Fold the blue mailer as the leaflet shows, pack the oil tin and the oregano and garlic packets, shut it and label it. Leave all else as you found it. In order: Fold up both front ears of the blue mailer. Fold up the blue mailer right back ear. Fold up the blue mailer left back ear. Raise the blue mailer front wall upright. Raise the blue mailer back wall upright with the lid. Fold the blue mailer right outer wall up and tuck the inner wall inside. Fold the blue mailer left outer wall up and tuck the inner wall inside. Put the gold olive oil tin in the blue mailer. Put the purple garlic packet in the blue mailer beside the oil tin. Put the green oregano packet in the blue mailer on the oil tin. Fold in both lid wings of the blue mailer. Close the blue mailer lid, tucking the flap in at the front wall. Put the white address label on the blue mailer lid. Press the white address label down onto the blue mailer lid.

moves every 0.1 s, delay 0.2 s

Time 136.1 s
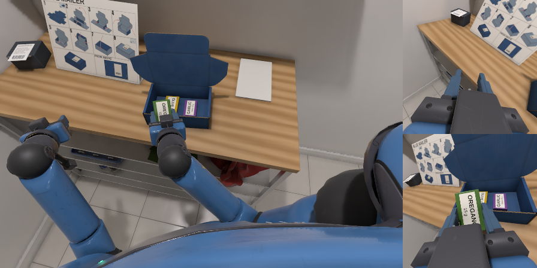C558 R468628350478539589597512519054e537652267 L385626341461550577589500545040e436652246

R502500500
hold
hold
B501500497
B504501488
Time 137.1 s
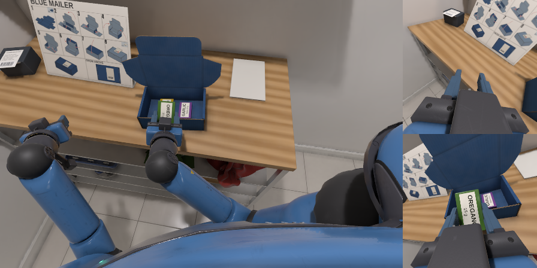C558 R469628350490539592598517504054e534652268 L385626341461550577589500545040e436652246

hold
hold
hold
hold
hold
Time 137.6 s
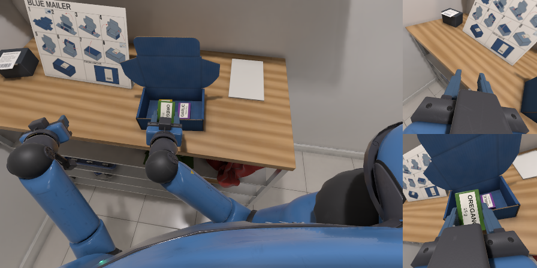C558 R469628350490539592598517504054e534652268 L385626341461550577589500545040e436652246

hold
hold
R500498500 L500498500
R500495500e500495500 L500495500e500495500
R500490500e501489500 L500490500e500489499
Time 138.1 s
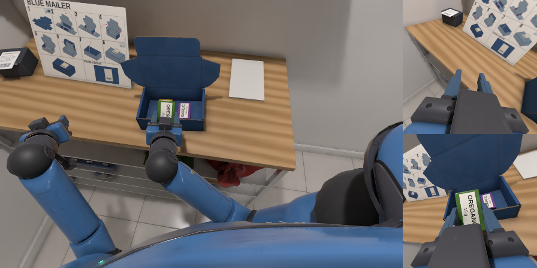C558 R469628350490539592598517504054e534652268 L385626341461550577589500545040e436652246

R500485500e501484500 L500485500e501484499
R500480499e500481500 L500480499e500481500
R500476499e498479501 L500476499e499479502
R500474500e497479501 L500474500e498479504
R500477500e499480501 L500477501e499479502
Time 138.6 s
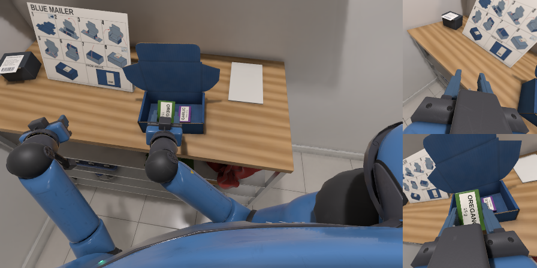C558 R469628350490539592598517504054e534652268 L385626341461550577589500545040e436652246

R500478500e500479500 L500478500e499479501
R501479500e500479500 L501479500e500479500
R501480500e501480500 L501480500e501480499
R500480500e500480500 L500480500e500480499
R500479500e500480500 L500479500e500480500
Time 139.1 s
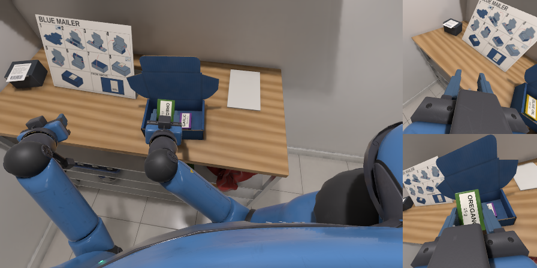C558 R469627350490539592598517504054e533651268 L386624341461550577589500545040e436652247

R500480500e500480500 L500480500e500480500
R500481500e501480500 L500481500e501480499
R500480500e501480500 L500480499e500480499
R500479499e500480500 L500479499e500480500
R500479499e500480500 L500479500e500480501
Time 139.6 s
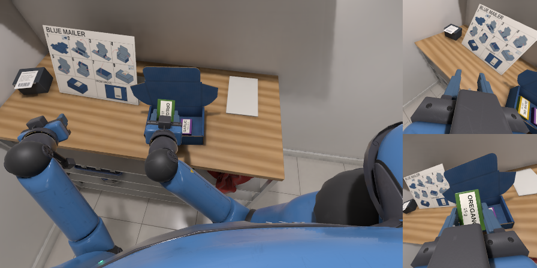C558 R469627350490539592598517504054e533651268 L386624341461550577589500545040e436652247

R500479500e500480500 L500479500e500480500
R500480500e500480500 L500480500e500480499
R500480500e500480500 L500480500e500480500
R500480500e500480500 L500480500e500480500
R500480500e500480500 L500480500e500480500
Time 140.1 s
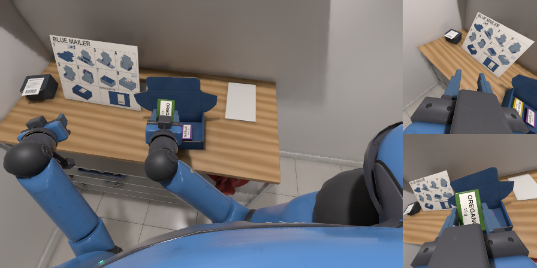C558 R469627350490539592598517504054e533651268 L385624341461550577589500545040e436652247

R500480500e501480500 L500480500e500480499
R500481500e502480499 L500481500e501480498
R501485500e504480498 L500485500e503480496
R501489500e504485498 L501489499e503485495
Re501492499 L501494499e501492498
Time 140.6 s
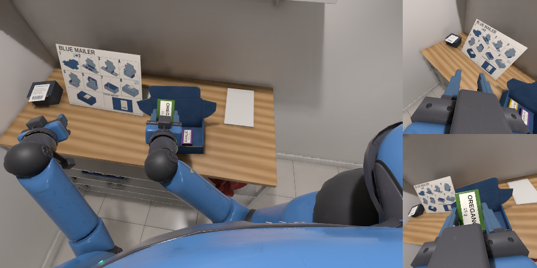C558 R469627350490539592598517504054e534651268 L385624341461550577589500545040e436652247

hold
R499499500
hold
hold
R500501500499500500500
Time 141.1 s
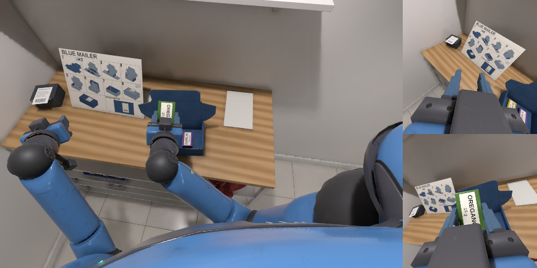C558 R469629350490539592598517504054e534652268 L385626341461550577589500545040e436652245

R499513505496500499500
R497528512491500498500
R495542519487500497500
R494551523484500496500
R494555524482500495500
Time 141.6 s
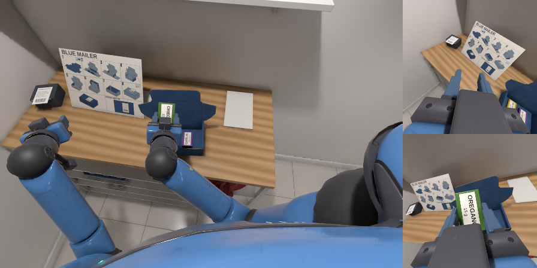C558 R469635353490545589599516503054e533651269 L385626341461550577589500545040e436652246

R494554523482500495500
R494553522483500496500
R494553521483500496500
R493553521482499496500
R493551521483499496500
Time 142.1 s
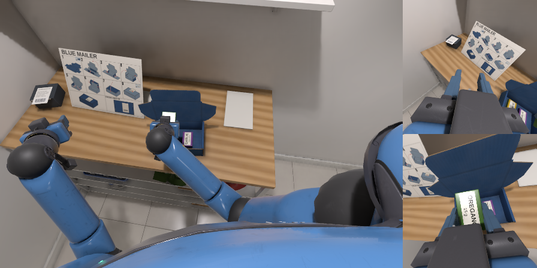C558 R465664365496571570600508498054e527649277 L386626341461550577589500545040e436652245

R495540517487500497500
R497527511491500498500
R499512505495500499500
R500502500
hold
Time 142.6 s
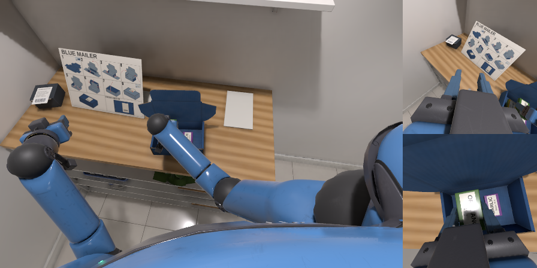C558 R463689375501588548600500497054e518643290 L386626341461550577589500545040e437652245

hold
hold
hold
R499500501
hold
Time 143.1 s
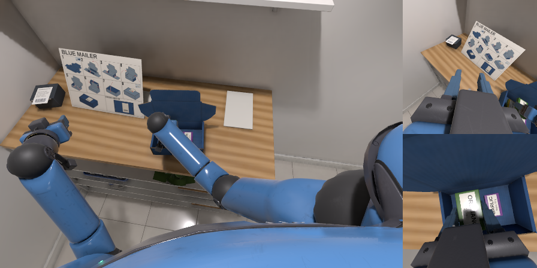C558 R462689376501588547600500497054e518643291 L385626341461550577589500545040e436652246

R499499500
hold
hold
hold
R499513501
R498526501
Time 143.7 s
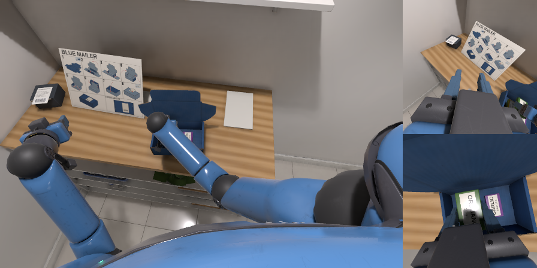C558 R462689376501588547600500497054e517643291 L386626341461550577589500545040e436652246

R498531501
R499530500
R500524499
R500516499500500500513
R500508500
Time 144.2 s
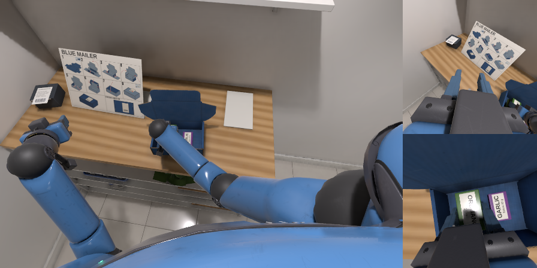C558 R461702376501588547600500497054e517642292 L386626341461550577589500545040e436652245

hold
L500500500
hold
hold
hold
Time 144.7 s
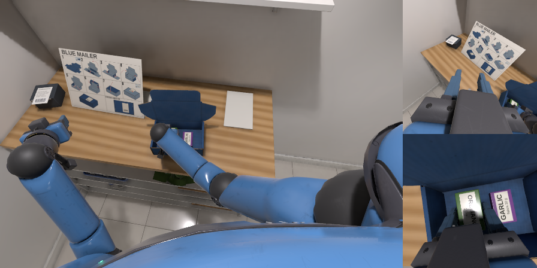C558 R461707376502588547600500497067e516642293 L385626341461550577589500545040e436652246

hold
hold
hold
R501499499
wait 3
R500486500 L505506508498508503494
R501471500500499500497 L512513518496517506500
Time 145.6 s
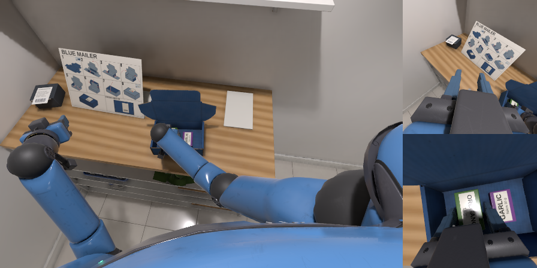C558 R462707376501588547600500497067e516642292 L385626341461550577589500545040e436652246

R509462498501494499500 L518521528494525508500
R521459495501487497500 L523527535493532511500
R537468491502477496500 L525529537493536512500
R551479488504467494497 L526530536492537512500
R557485486504463493500 L526530535492537513500
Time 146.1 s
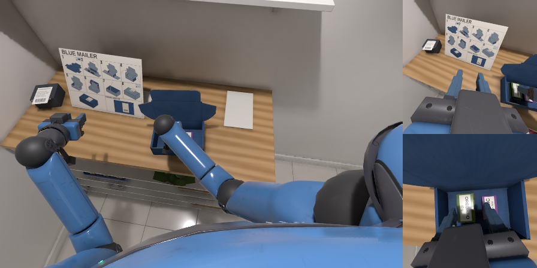C558 R468689374496588548599498512064e522645289 L394637355488555583599517503034e435651249

R558486486504462493497 L526529535492537513500
R557486486504462493500 L525530534491536512500
R557487485504462493497 L523531534491536512500
R556487485504463493500 L522531533492537512500
R553487489504464494497 L521530531492536512500
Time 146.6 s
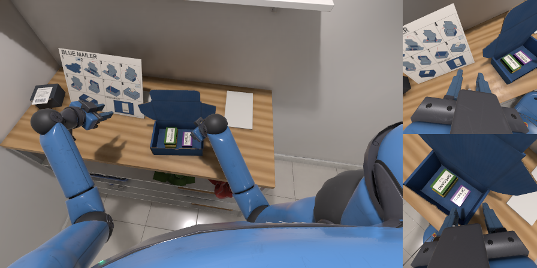C558 R498680366474586544567484572055e542652271 L408653374528569567570533437034e425645267

R540490505503471495500 L519526528493532511500
R526493523502479496497 L517523525494528510500
R516494537502483496500 L513522522495524509500
R510495550502485497497 L510518517496519508500
R505495554501487498500 L506512511497513506500
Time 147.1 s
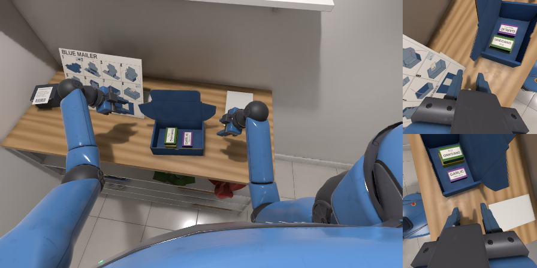C558 R519675369461587531518475595049e546652274 L419668390544583534513531406034e420628293

R503495543501490498497 L503505504498506503500
R502496527501494498500
R501498511501498499497
hold
R500499499500501500497
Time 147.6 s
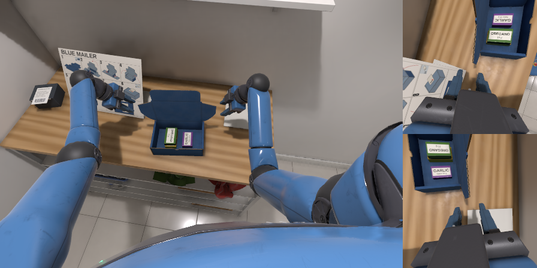C558 R522673391459588524499473596040e546644299 L421673394543587523496527404034e420616304

hold
R500500500500500500497
hold
R499500500 L501500500
R489500500500499500500 L511500499
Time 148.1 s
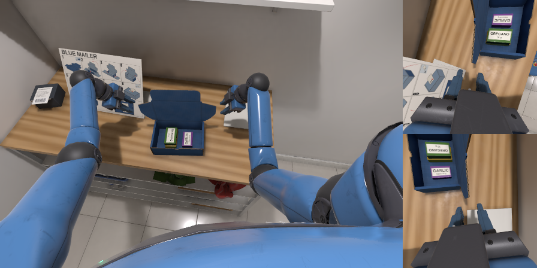C558 R522673391459588525499472596034e546644300 L421673394543587523496527404034e420616304

R477500500 L524500497
R471500498500499500500 L530500495500501499500
R472499495500499500466 L528499493500501499466
R480500490 L520500489500500500500
R490501485 L510502485
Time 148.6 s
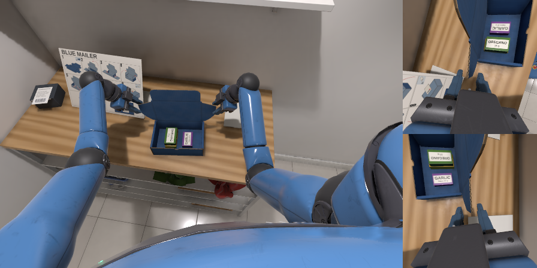C558 R512673391458588524498473596034e544644300 L431673393543587523495527404034e424620302

R496502484500504501500 L503502485500498499500
R498504484500509502500 L501502487500495498500
R498505486500517505500 L500503489500486496500
R498506489500526508500 L501503490500475493500
R496506489499534510500 L503503490499466490500
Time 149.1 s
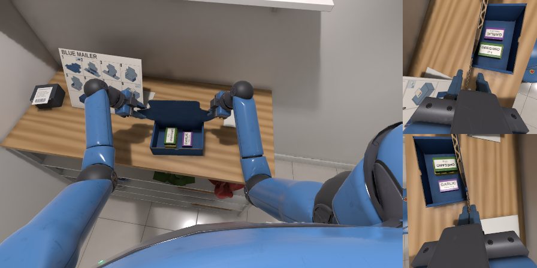C558 R507673384459586529508472596006e542647293 L435674386543586526502528404032e428629295

R493506488498541511500 L505503489498460488500
R491505490497543512500 L508503490498457488500
R489505492498543512500 L510502492498457489500
R488504494499543512500 L512502494498457489500
R487504495500542512500 L514502496499458489500
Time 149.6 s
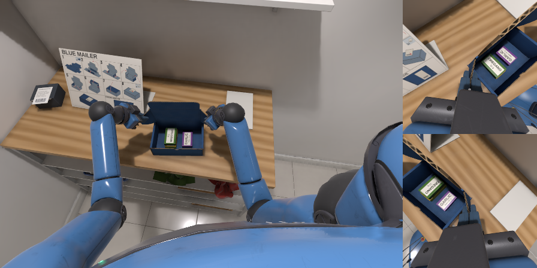C558 R505675378472581552572482567006e543651276 L437675380531580551569518430007e434643275

R486505496502542512500 L515503496501459489500
R486506496504540511500 L515504496504461489500
R488509494510532510500 L512507493509469490500
R493513490518520507500 L508512490517482493500
R498518487524509503500 L504516486523493496500
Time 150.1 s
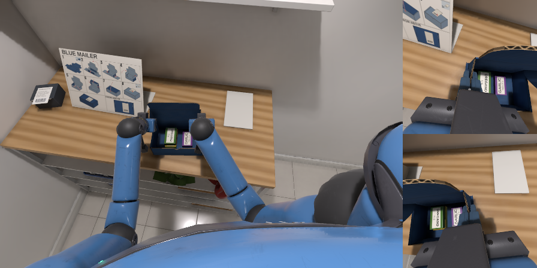C558 R498676375502575566600500497005e540652272 L444676376501574567600500499007e442649260

R501522486527502500500 L501519485526499498500
R502523486528498497500 L499521487527502501500
R503523488527496495500 L497521489526504504500
R502520492521495494518 L497519492521505504500
R501512497511497496500 L499511495510504502500
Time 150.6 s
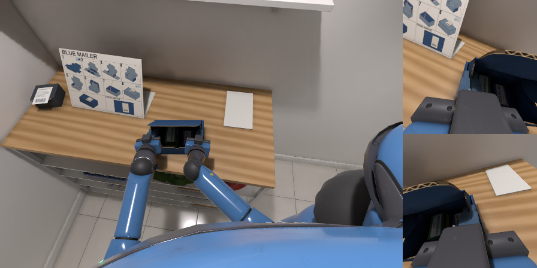C558 R497685368507537593599507489002e549653260 L445686370498536593600493505007e442653238

hold
R501501500 L501501500500500500500
hold
hold
hold
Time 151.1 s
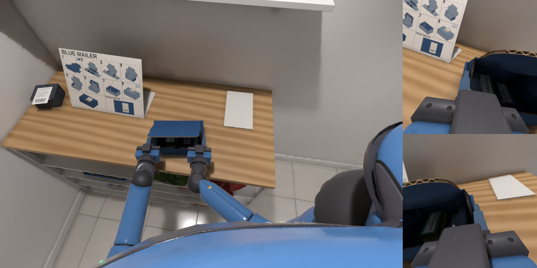C558 R497690366504522597600504494020e551652258 L444689367501522598600496500006e442653234

hold
R501498494
R502493477
R504491471497497500500
R508494483489490499500
R509497497484485499500
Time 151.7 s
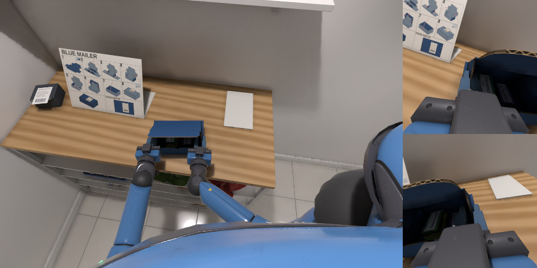C558 R497688361505523597600504494020e554652256 L445689367501522598600496500006e442653234

R509497504486485499500
R508497506489486499500
R507497506490488499500
R507498505490489499500
R508498505489489499500
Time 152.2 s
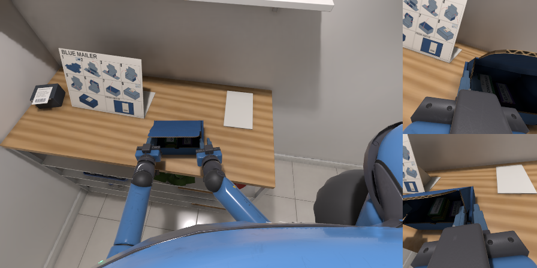C558 R502686358483544588599503517020e560650244 L444689367501522598600496500006e442653234

R508498505488488499500
R507498505488487499500
R506497504490488499500
R503497502494493499500
hold
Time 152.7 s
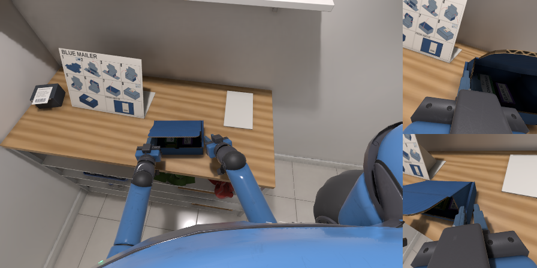C558 R506685361467561572593508536020e553651244 L444689367501522598600496500006e442653234

hold
hold
hold
R500501500
hold
hold
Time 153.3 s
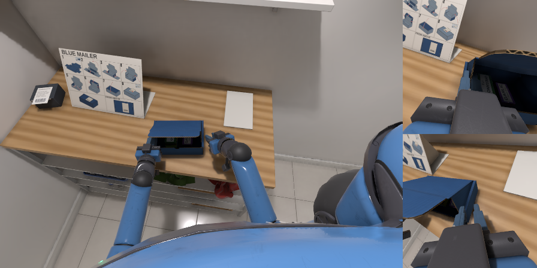C558 R507684362463565566590509542020e551651246 L444689367501522598600496500006e442653234

R499502511499489496480
R499504523497477491500
R499505534495467488500
R499506539494461485500
R501506540494459484500
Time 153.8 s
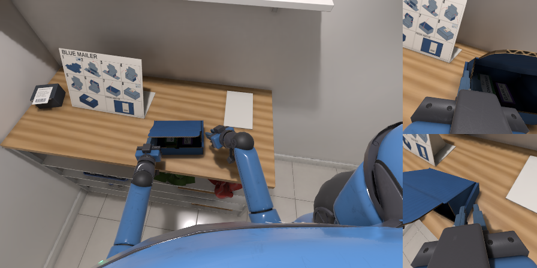C558 R507686369455571555579503561010e548652255 L444689368501522598600496500006e442653234

R499506538495460484500
R488509534495466487500
R474513530496474490500
R465516526497482492500
R462518522498487494500 L500500500500500500514
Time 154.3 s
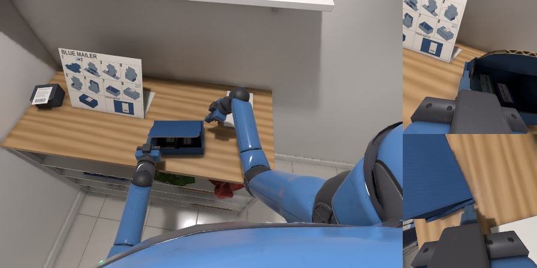C558 R503690389452587512520498598000e542645299 L444689367501522598600496500006e442653233

R469521514499491495500
R479525505500495497500
R489525499500498499500
R497521497
R500512498 L499495488
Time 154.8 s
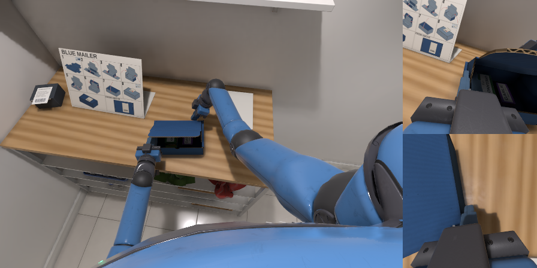C558 R488702397459591500500501600000e532629321 L445689367501522598600496500015e442653234

L497489471500500500492
L492482472492500501500
L489474486483500501500
R500501499 L490469498477502501500
L489469503475501502500
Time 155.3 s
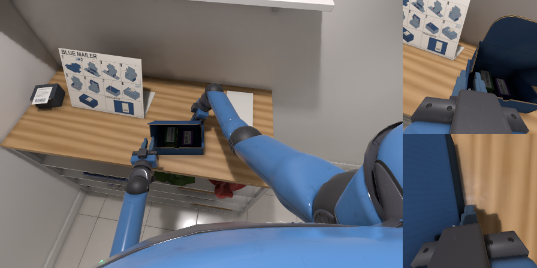C558 R487706396459591499500501600000e531627323 L442684359500530595600497501020e442652224

L491467502476501502500
L495461496477500501500
L502457491478499501500
L513455489478499501500
L527461493480500500500
